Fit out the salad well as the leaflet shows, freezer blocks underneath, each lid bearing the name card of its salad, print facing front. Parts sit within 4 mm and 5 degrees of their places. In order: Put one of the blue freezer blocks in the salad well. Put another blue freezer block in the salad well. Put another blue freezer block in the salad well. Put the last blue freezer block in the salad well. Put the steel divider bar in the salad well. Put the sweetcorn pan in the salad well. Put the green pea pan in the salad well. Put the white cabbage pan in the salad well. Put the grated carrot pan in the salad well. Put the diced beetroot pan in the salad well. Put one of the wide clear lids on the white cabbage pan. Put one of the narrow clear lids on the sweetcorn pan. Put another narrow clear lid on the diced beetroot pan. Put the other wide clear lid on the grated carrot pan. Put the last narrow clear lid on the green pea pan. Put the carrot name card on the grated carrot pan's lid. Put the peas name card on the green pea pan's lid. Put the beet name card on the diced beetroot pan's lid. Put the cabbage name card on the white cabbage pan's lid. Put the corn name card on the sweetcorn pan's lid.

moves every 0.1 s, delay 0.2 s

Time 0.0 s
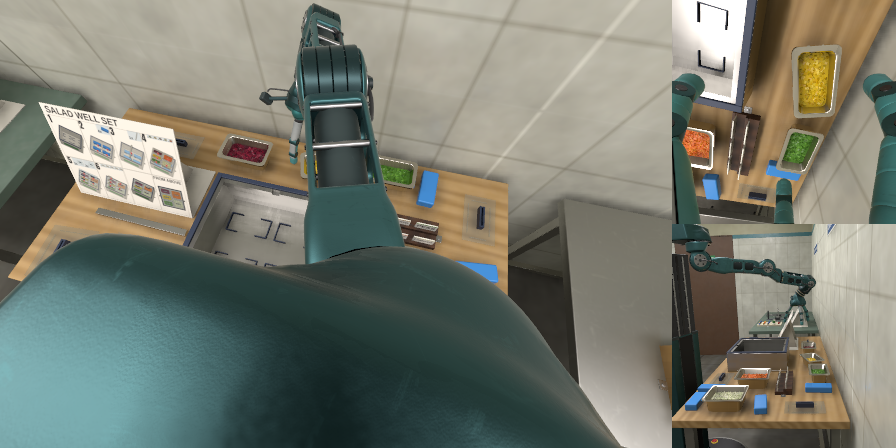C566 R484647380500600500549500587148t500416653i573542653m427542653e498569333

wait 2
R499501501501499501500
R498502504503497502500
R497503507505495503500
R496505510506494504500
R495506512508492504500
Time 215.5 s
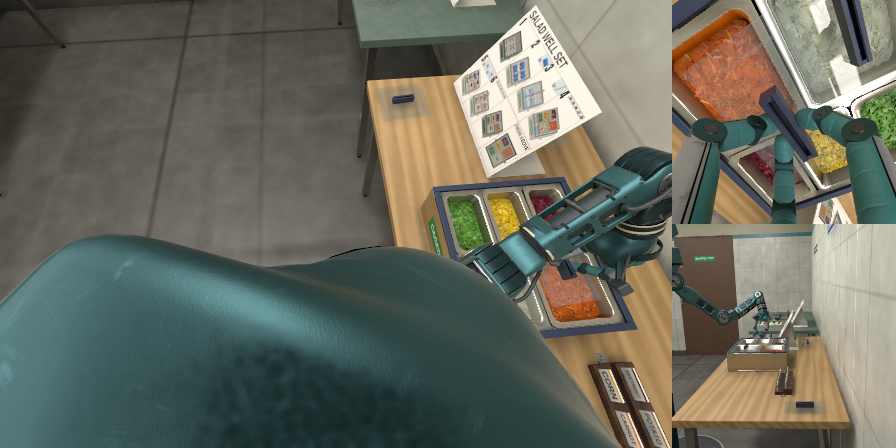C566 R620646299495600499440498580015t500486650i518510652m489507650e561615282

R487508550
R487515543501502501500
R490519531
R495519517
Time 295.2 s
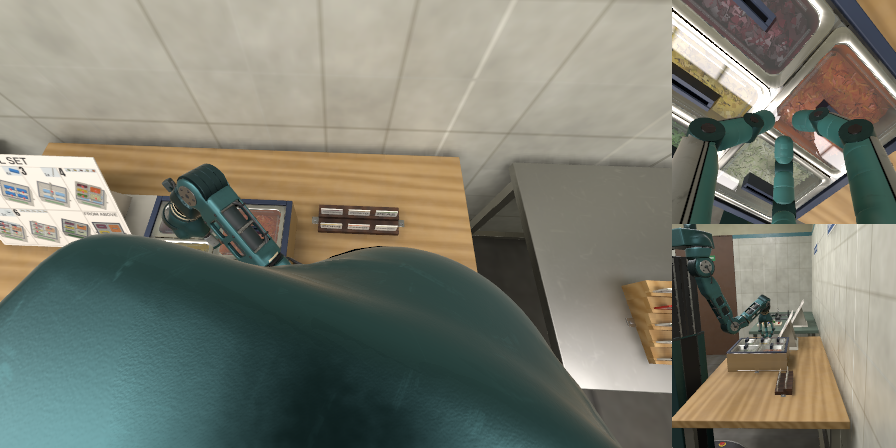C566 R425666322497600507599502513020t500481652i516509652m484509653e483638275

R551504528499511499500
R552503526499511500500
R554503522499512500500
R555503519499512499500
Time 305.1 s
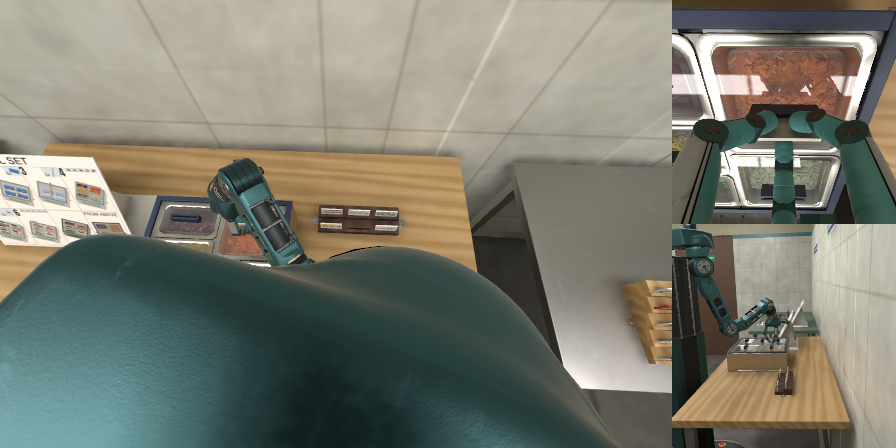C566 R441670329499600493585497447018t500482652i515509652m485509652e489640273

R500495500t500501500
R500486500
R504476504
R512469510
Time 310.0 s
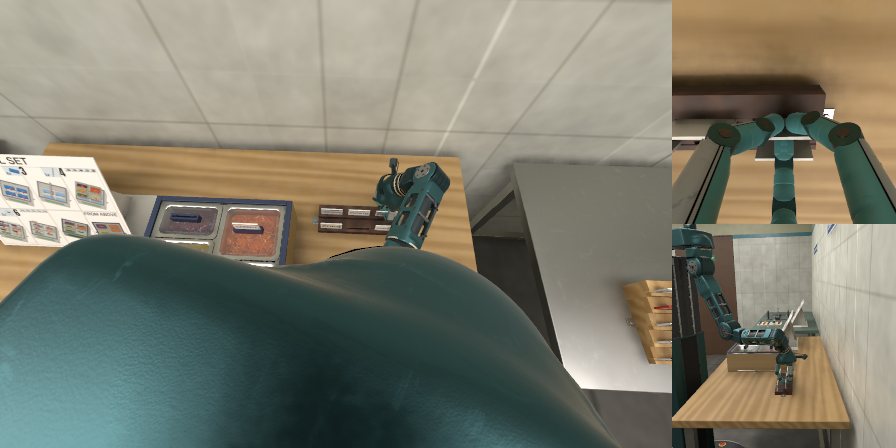C566 R539697351500600501584500445005t500491653i509505653m488507653e523636282

Rt500506497i495497496m507496497
Rt500509496i492495494m511494495
Rt500510495i489494493m512493494
hold
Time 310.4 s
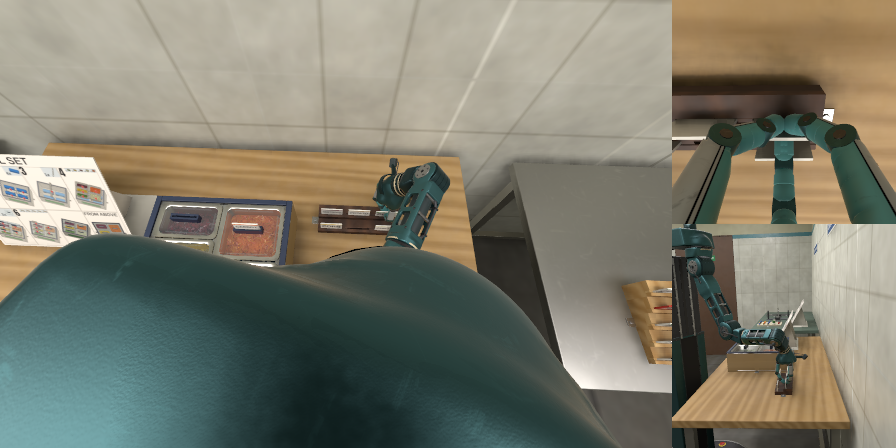C566 R539697351500600501584500445003t500492652i507504652m488507652e523636282

hold
hold
R500496501
R500489501
R497479501
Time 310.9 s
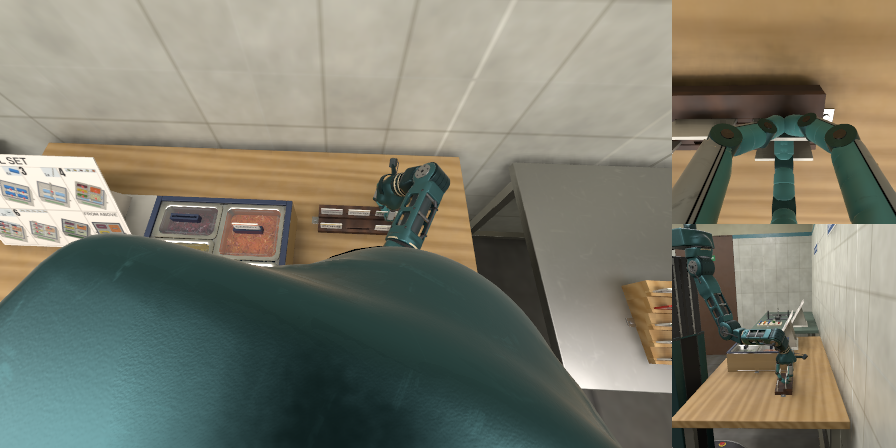C566 R539697351500600501584500445001t500493652i507504652m489506652e523636282

R493468502
R482463505
R468464509499500500500
R456471510
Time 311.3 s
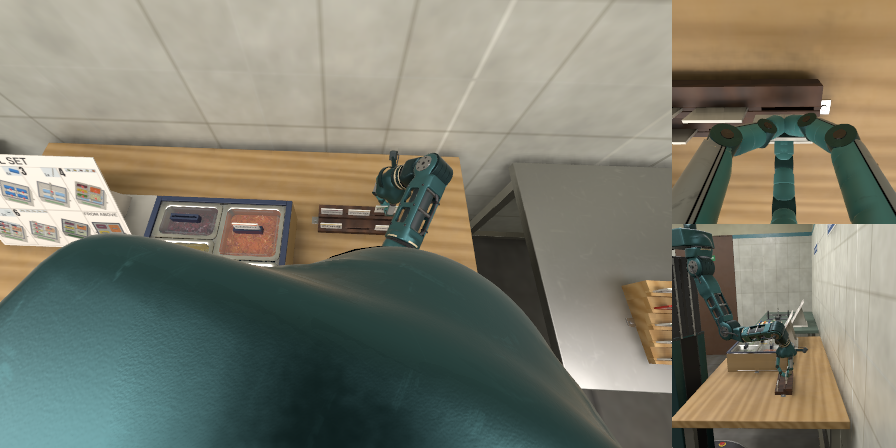C566 R537687352500600501584500445001t500493652i507504652m489506652e523636282

R450477510
R448482507499500500500
R447483504
R446483501499500501500
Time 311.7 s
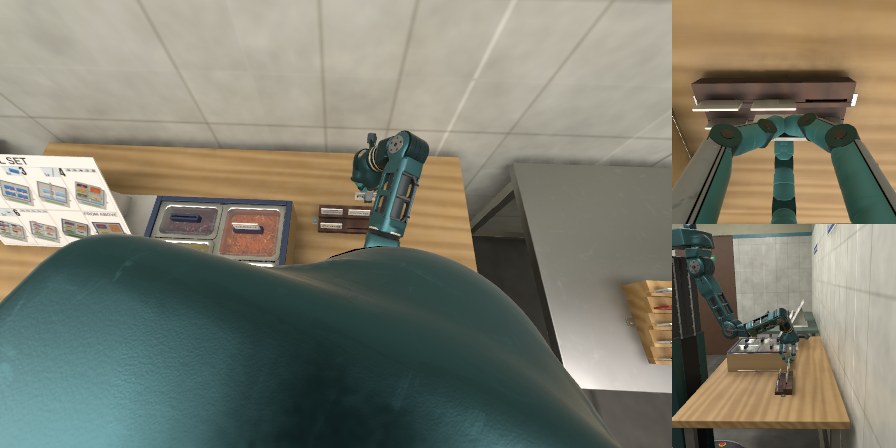C566 R519676355500600500584500445001t500493652i507504652m489506652e517636285

R446483499
R449484496499500501500
R454485494
R462487494
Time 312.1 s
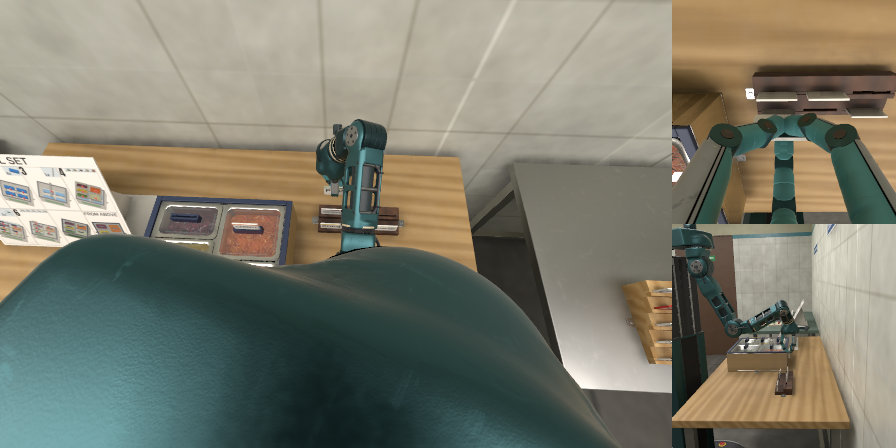C566 R497669356500600499584499445001t500493652i507504652m489506652e509636286

R473491495
R485495497
R494498498499500500500
hold
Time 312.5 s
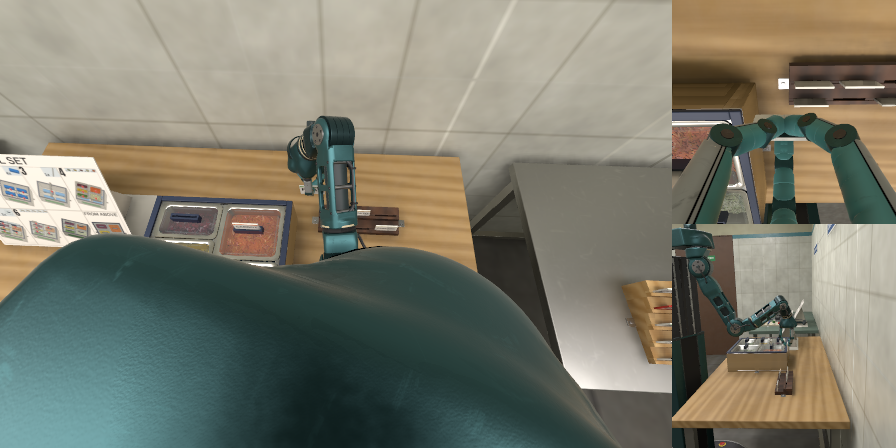C566 R483665354500600498584499445001t500493652i507504652m489506652e503636286

hold
hold
Rt500499501m507496497
hold
Rt500499500
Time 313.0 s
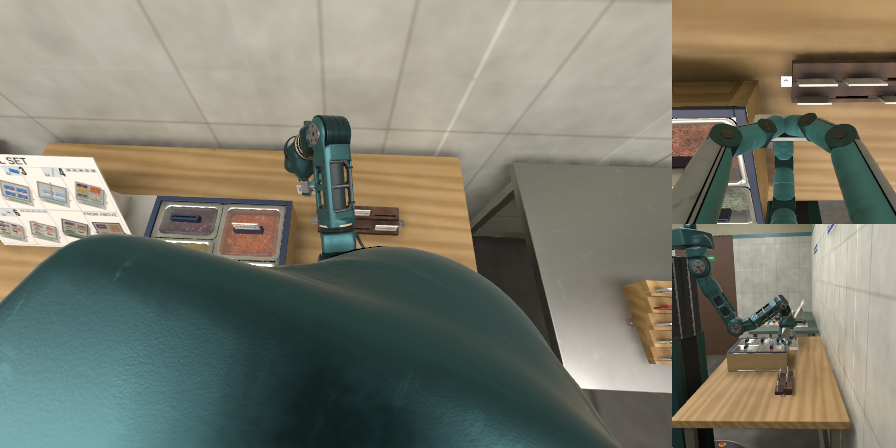C566 R482664353500600497584498445001t500493652i507504652m489506652e502636286

Ri494496496
hold
Rm506496496
Rm506496497
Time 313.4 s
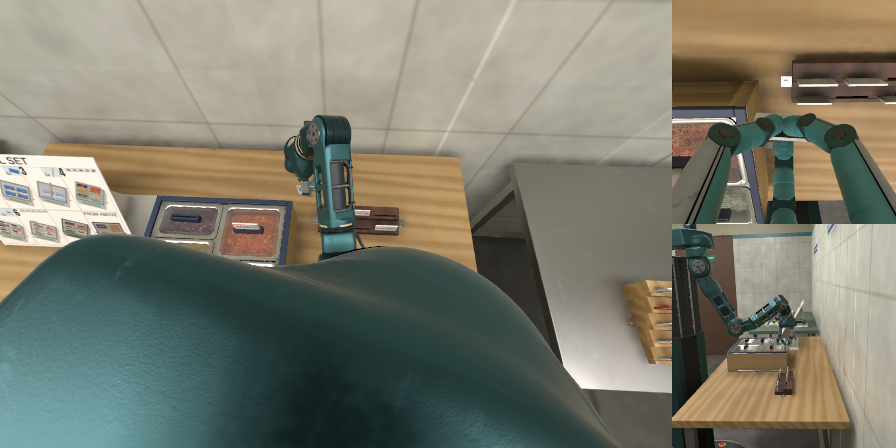C566 R482664353500600497584498445003t500491653i506503652m489506653e502636287

Rt500502499
Ri495497497
hold
hold
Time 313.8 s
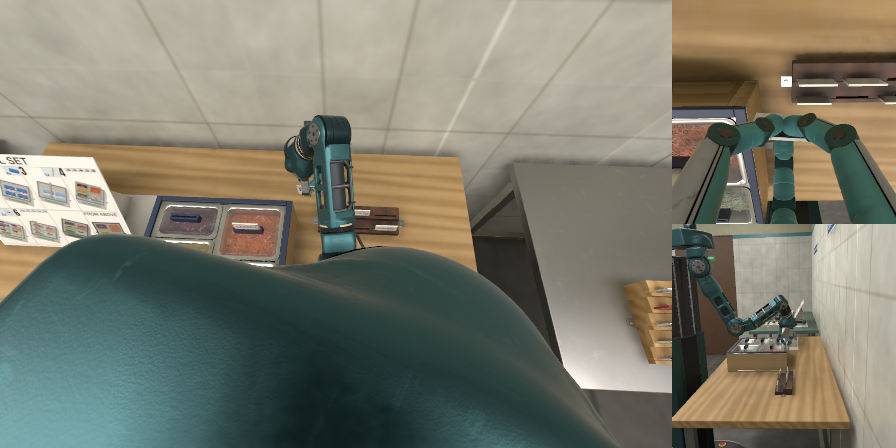C566 R482664353500600497584498445003t500491653i506504652m489507653e502636287

B497500500
B488500500
B475500500
B462500499
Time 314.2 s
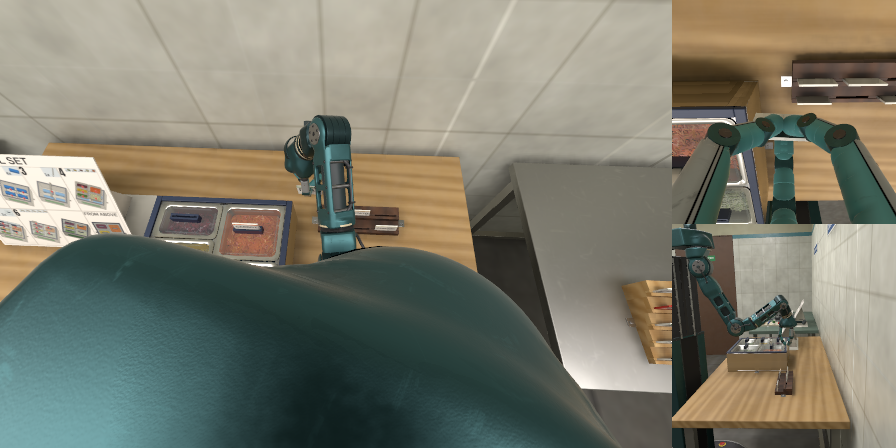C566 R482664353500600497584498445003t500491653i506504652m489507653e502636286

B451500499
B442500499
B436500500
B433500499
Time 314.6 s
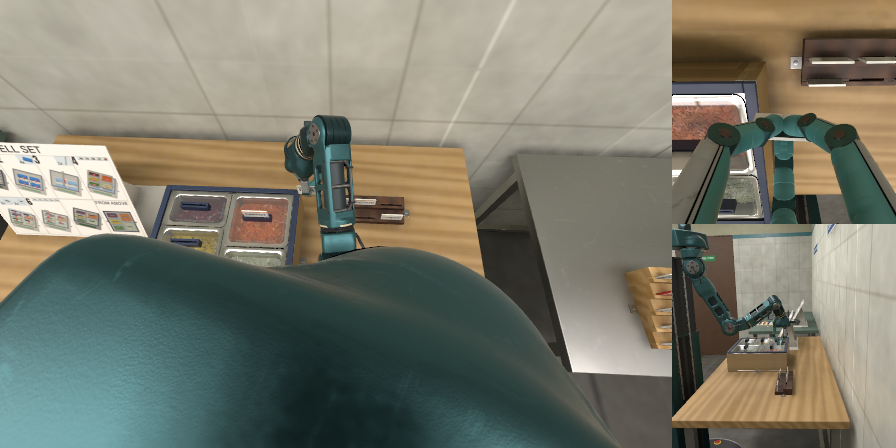C566 R482665353500600497584498445003t500491653i506504652m489507653e502636286

B432500499
B436500499
B442500499
R501500501 B451500500
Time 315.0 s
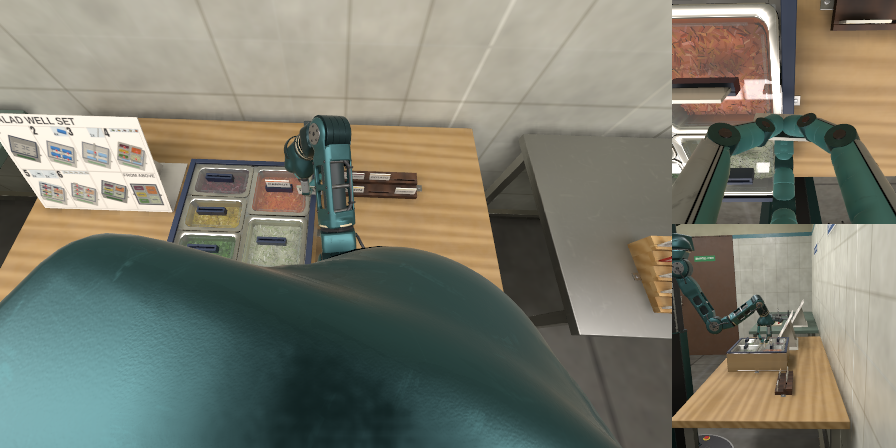C566 R482664353500600497584498445003t500491653i506504652m489507653e502636287

B462500500
B475500500
B488500500
hold
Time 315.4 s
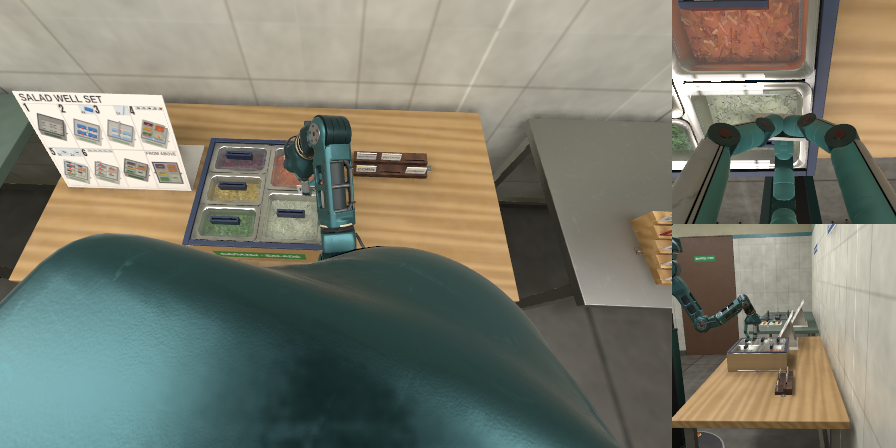C566 R482664354500600498584498445003t500491653i506504652m489507653e503636288

hold
hold
hold
hold
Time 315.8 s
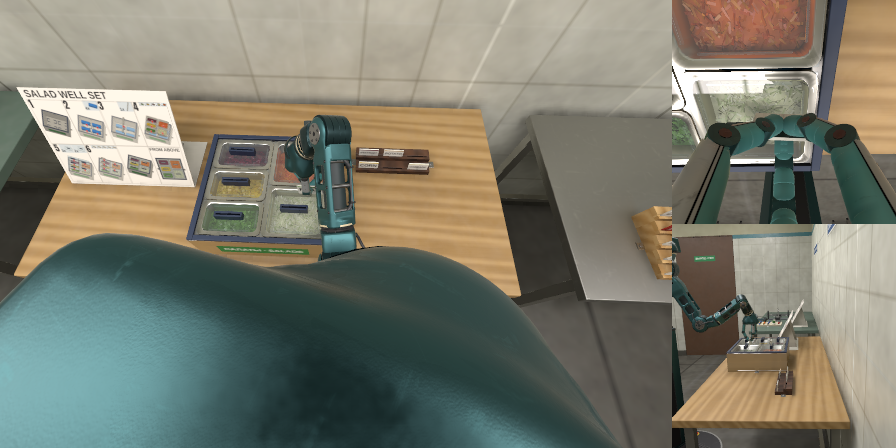C566 R482664353500600497584498445003t500491653i506504652m489507653e502636286

hold
hold
hold
R490499501
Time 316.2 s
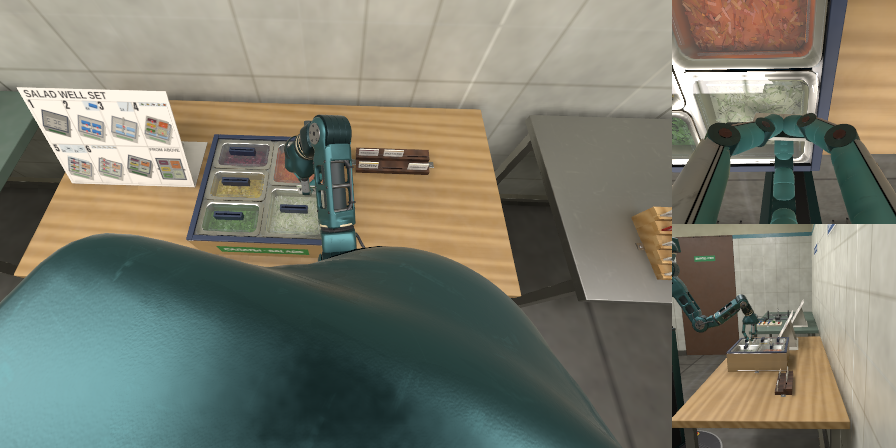C566 R482664354500600497584498445003t500491653i506504652m489507653e503636287

R478497500
R464494498
R455494496499500500500
R447493494
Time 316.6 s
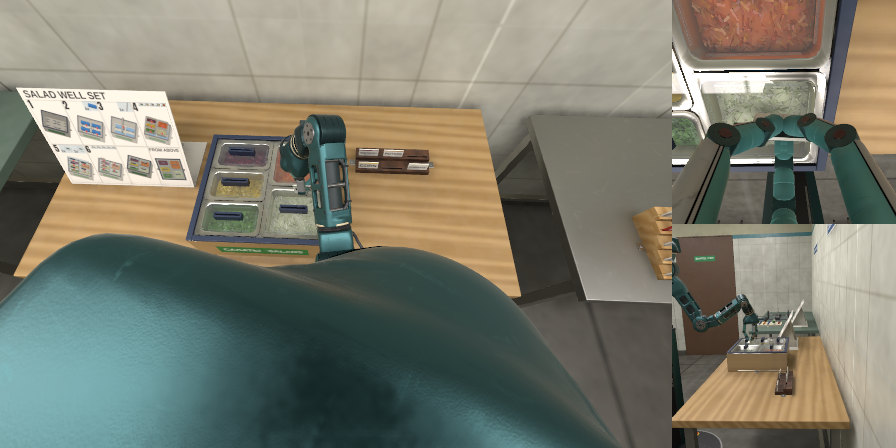C566 R478664353500600497584499445003t500491653i506504652m489507653e500636287

R445492492499499500500
R445492488
R446492486499500501500
R447493482
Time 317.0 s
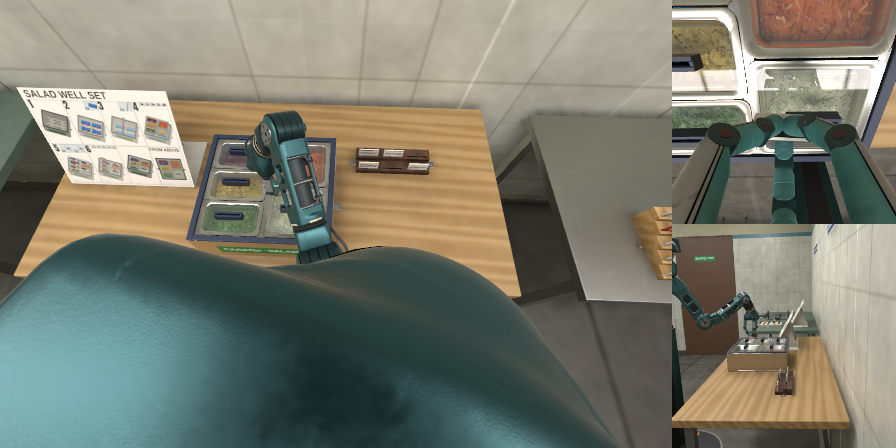C566 R458661351500600496584497446003t500491653i506504652m489507653e492634289

R449494480
R455503480
R465513482499499500500
R479519489
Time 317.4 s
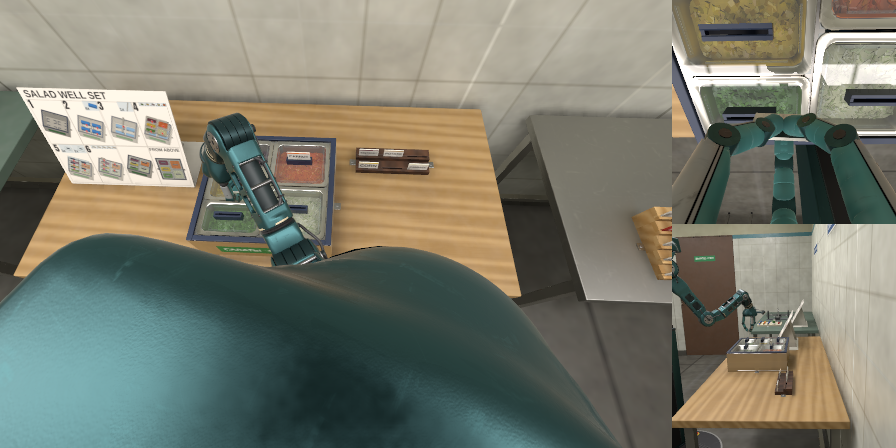C566 R436658344500600495584497446003t500491653i506504652m489507653e481631288

R491517495
R499511499
hold
hold
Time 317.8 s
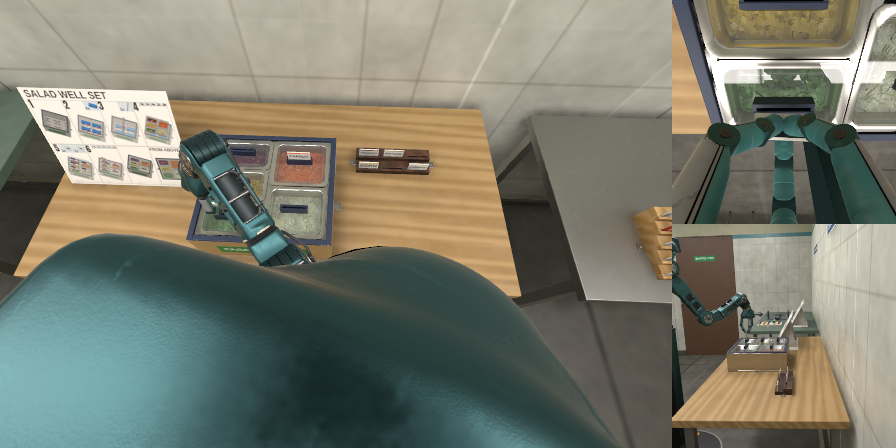C566 R426664340500600494584496447003t500491653i506504652m489507653e478632285

hold
R499501500500500499500
R499502500500500497500
R499503500
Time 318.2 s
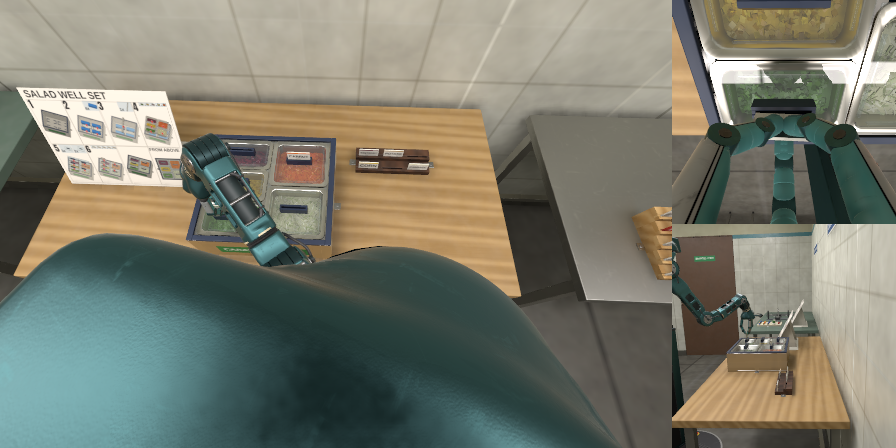C566 R426665339500600494585497447003t500491653i506504652m489507653e478632285

R500503499
hold
R500502498
R499502499
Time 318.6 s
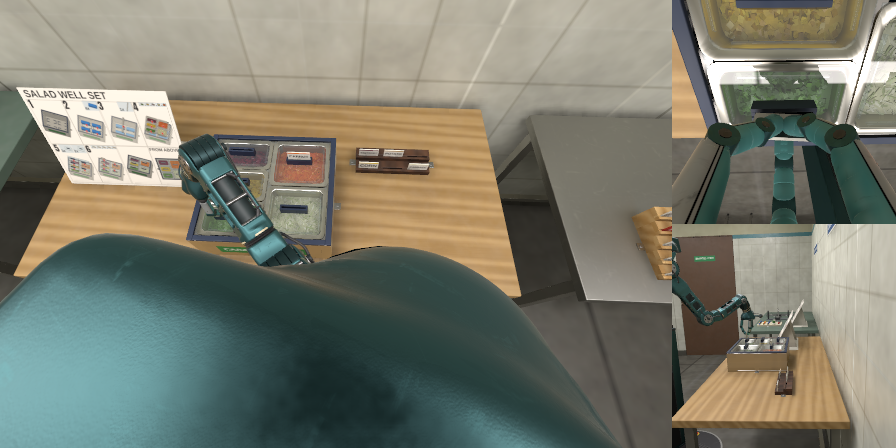C566 R426666339503600494584494447003t500491653i506504652m489507653e477632285

R499503500500499501500
R501503501501499505500
R503505500501500508500
R503505500
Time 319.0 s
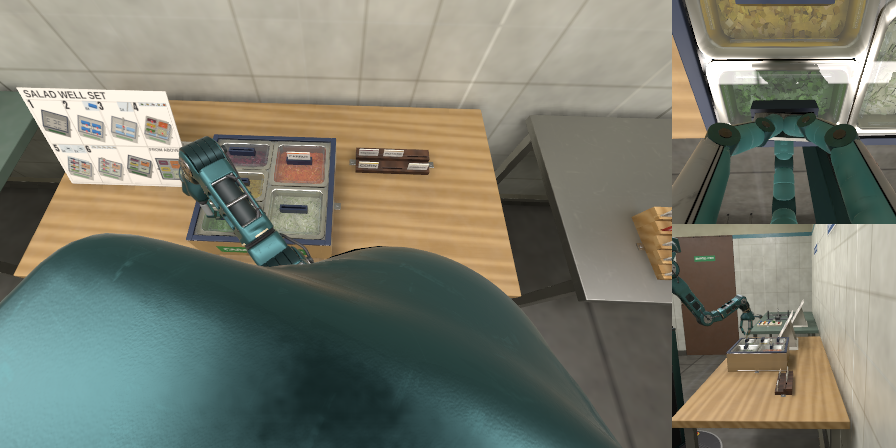C566 R426667339502600494585495447003t500491653i506504652m489507653e477632284

R502505500
R501503500
R500502500
hold
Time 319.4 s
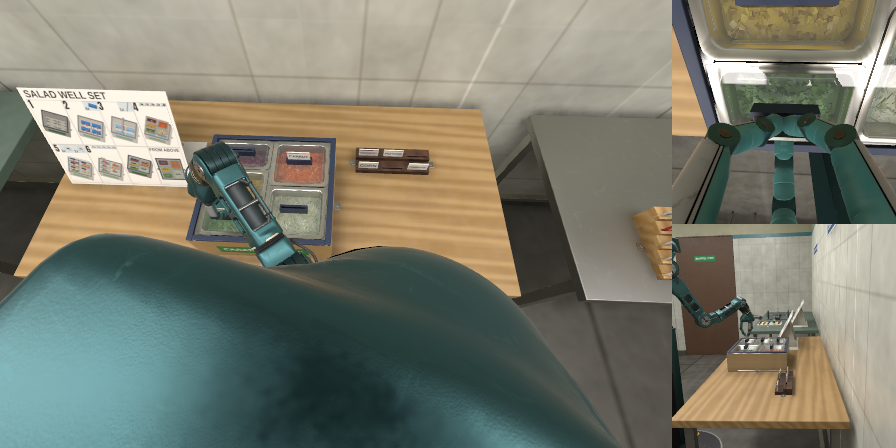C566 R426669339495600495585501447003t500491653i506504652m489507653e480634283

hold
Rt500501500i496498498m505497498
Rt500501500i499499499m502499499
Rt500499500i501500500m499500500
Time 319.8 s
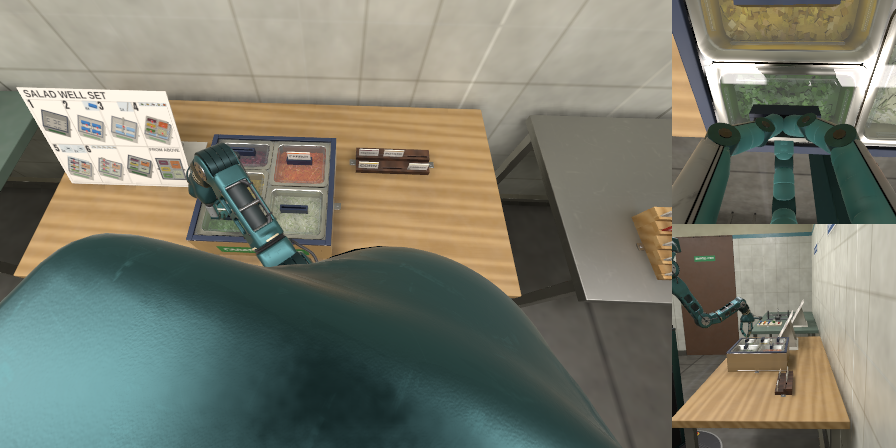C566 R426670339495600495585501447003t500491653i506504652m489507653e481634282

Rt500498500i501501500m499501500
Rt500497500i502501500m498501500
Rt500497500i502501500m498501500
Rt500494500i506504500m495503500
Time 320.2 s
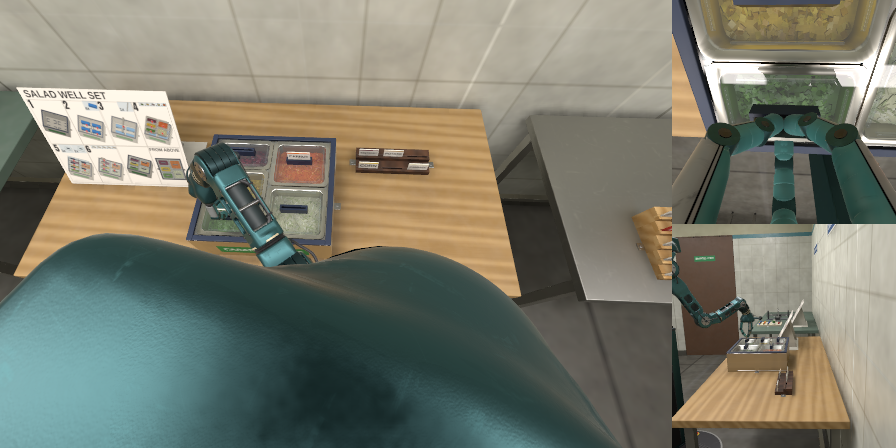C566 R426670339495600495585501447005t500490653i507504652m487507653e481634282

Rt500492499i508505500m495503499
Rt500494500m497502500
Rm499500500
R500499500t500499500
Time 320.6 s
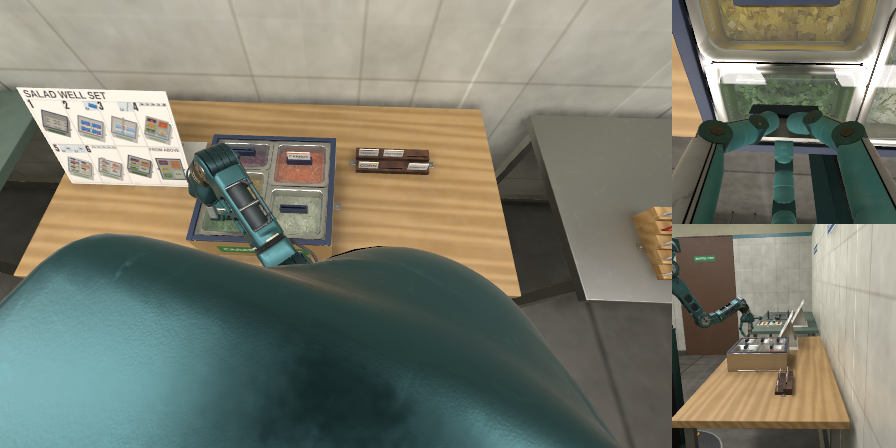C566 R426670339495600495585501447016t500484653i512507652m484510653e481634282

R500491500
R502482501
R512477506
R525478513500501500500
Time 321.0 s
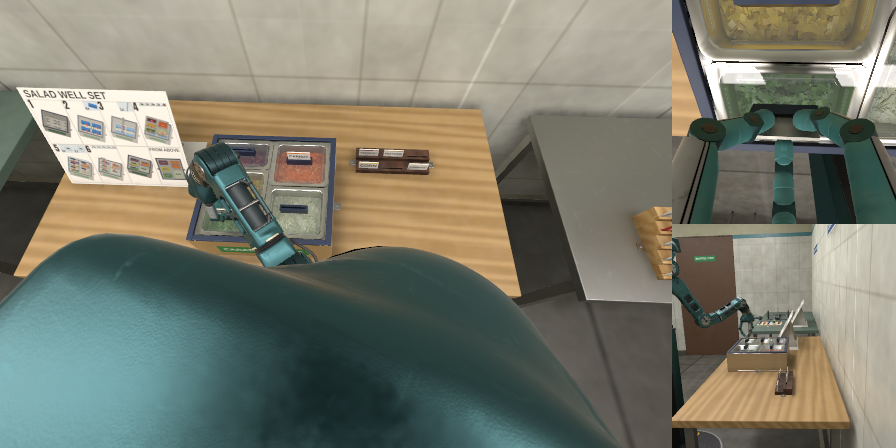C566 R426669339495600495585501447022t500481652i516509652m483510653e481634283

R538485518500502500500
R546492520500502499500
R550496519500502499500
R550496517501502499500
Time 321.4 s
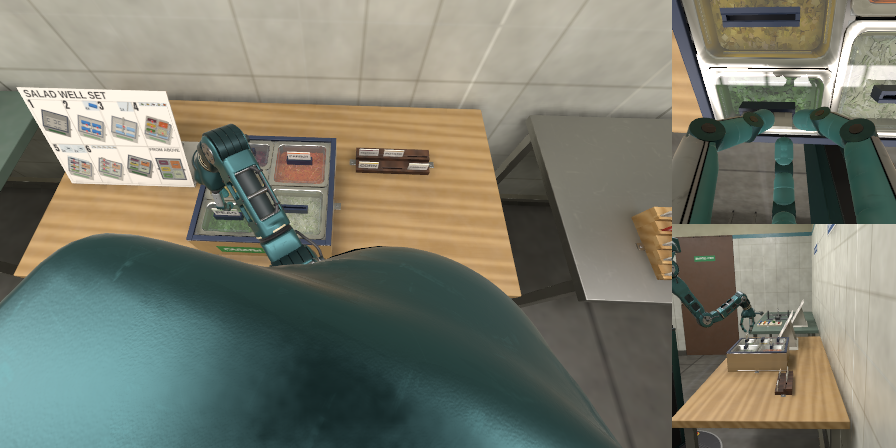C566 R435660344495600496584502446022t500481652i516509652m483510653e483633286

R551496514501503499500
R551495512
R548496509500502499500
R541497506500502499500
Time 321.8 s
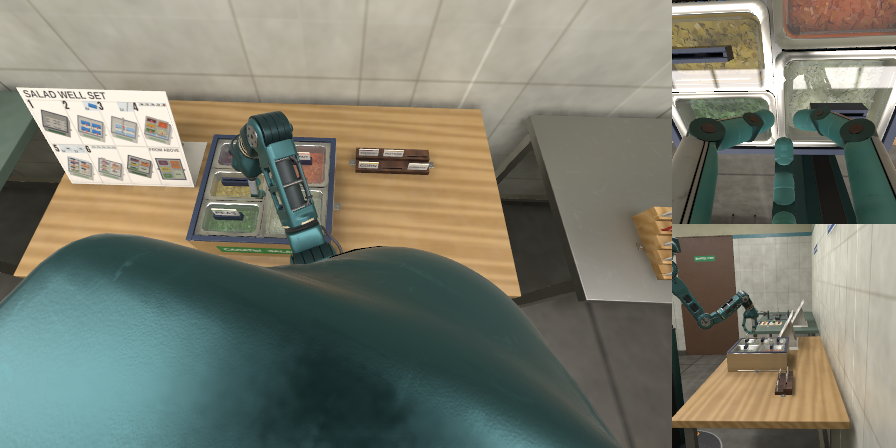C566 R456659351496600497582502443022t500481652i516509652m483510653e492634288

R531498504
R521498502500501499500
R510499501
hold
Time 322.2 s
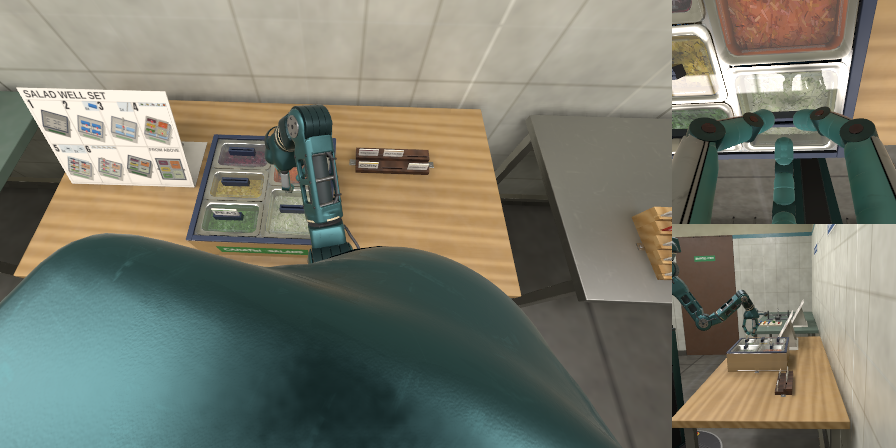C566 R473657353496600497581501441022t500481652i516509652m483510653e499634289

hold
B501500500
B508500504
B521500510
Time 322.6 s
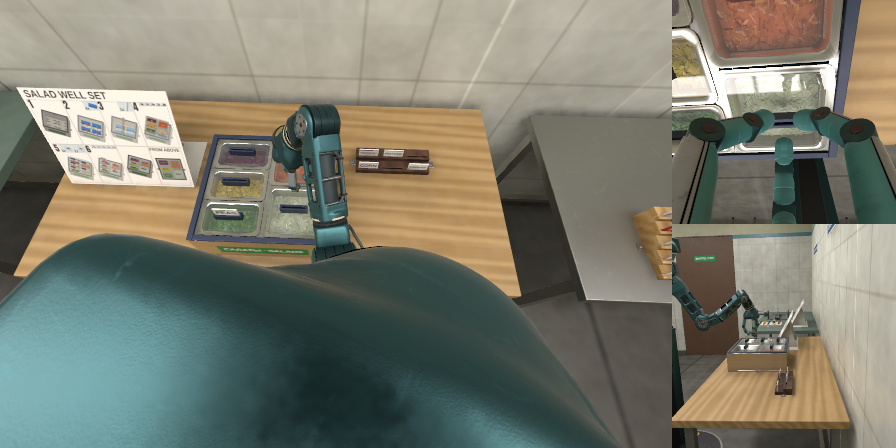C566 R476657354497600497581501441022t500481652i516509652m483510653e500634290

B537501518
R502502504500500500500 B550501524
B558501527
R501502504 B562501528
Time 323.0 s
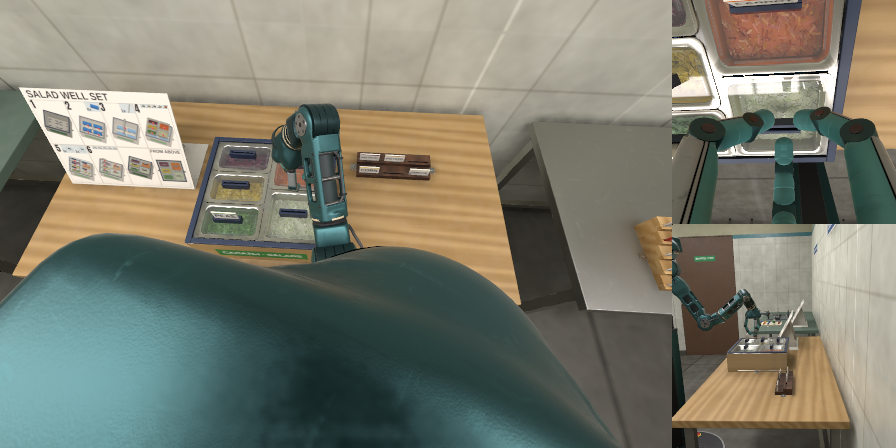C566 R476656355497600498581501441022t500481652i516509652m483510653e501634292

B560502528
B553501525
B541501519
B526500512
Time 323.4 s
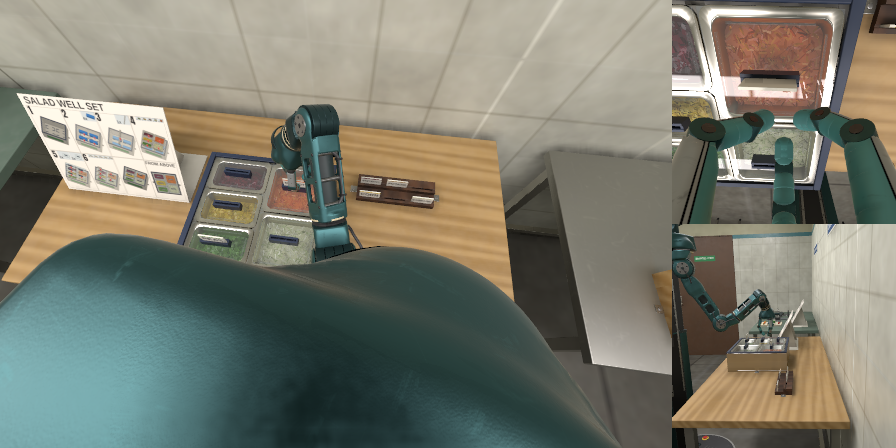C566 R475657354497600497581501441022t500481652i516509652m483510653e499634289

B511500506
R499498496
hold
hold
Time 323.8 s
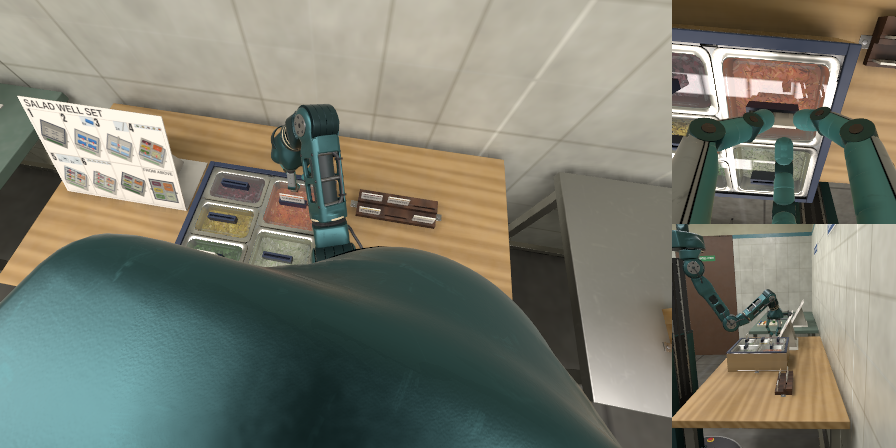C566 R475657353497600497581501441022t500481652i516509652m483510653e499634288

hold
hold
hold
hold
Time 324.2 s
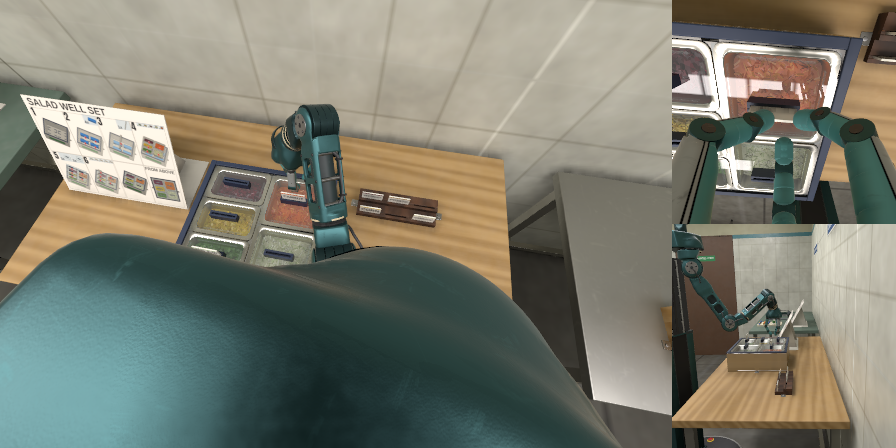C566 R475657354497600498581501441022t500481652i516509652m483510653e500634290

hold
hold
R502501501
R508505505
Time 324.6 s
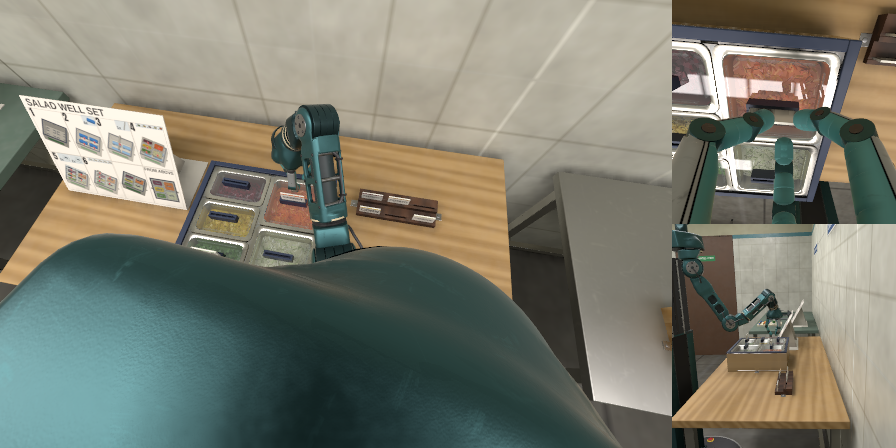C566 R475657354497600498581501441022t500481652i516509652m483510653e500634290

R516510508500501500500
R527515512
R537519515501502499500
R544522517501502499500
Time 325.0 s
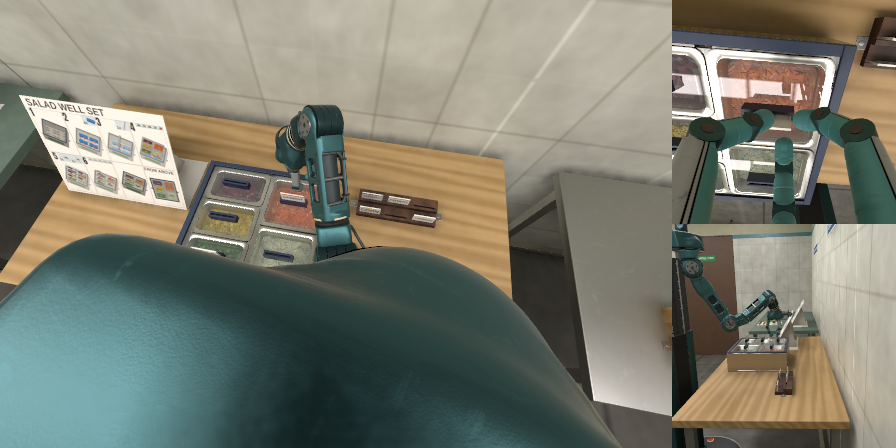C566 R478659355497600497580501441022t500481652i516509652m483510653e501634289

R547524516501502499500
R548524514501502499500
R548524512501502499500
R548523510501502499500
